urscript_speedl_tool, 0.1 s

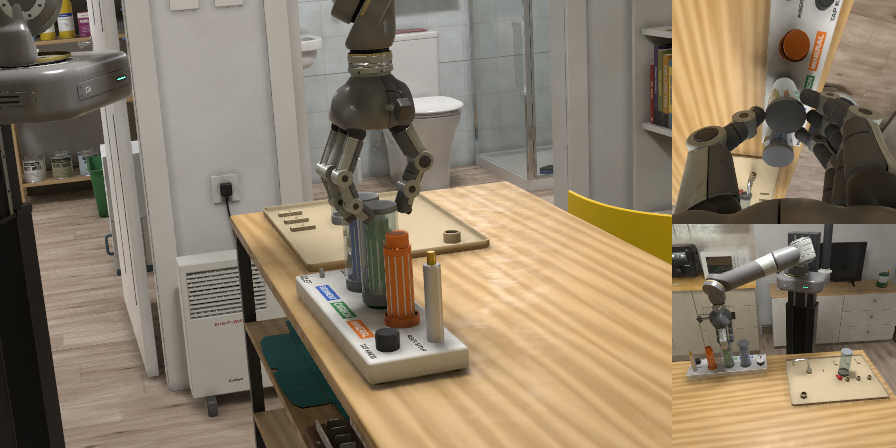R 31 356 1489, -1 100 -1, -94 -1 -35, 56, tips 0 -38 176, 30 28 176, 0 41 178, -30 28 176. Base. Camera 534, -2 25 97, 100 7 0

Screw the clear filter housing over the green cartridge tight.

speedl(in_tool([0.000, 0.000, 0.000, 0.00, 0.00, 0.00]), a=5)
rq_move(141)
set_thumb([0.000, -0.024, 0.000])
set_index([0.000, 0.049, 0.005])
set_middle([0.000, 0.000, 0.000])
set_ring([0.000, 0.049, 0.005])
set_base([0.000, 0.000, 0.00])
